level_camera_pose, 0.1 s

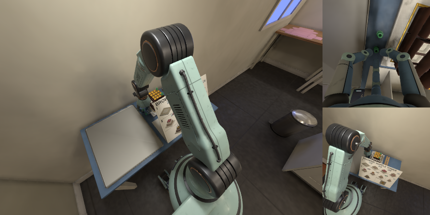R -115 649 454, 0 100 0, 94 0 33, 21, tips 0 -18 147, 16 9 146, -16 9 147. Base. Camera 700, 0 80 60, 100 0 0
R471662363500600500594500533021t500500500i500500500m500500500 B500500500

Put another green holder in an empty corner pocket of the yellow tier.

R471666364i500500501
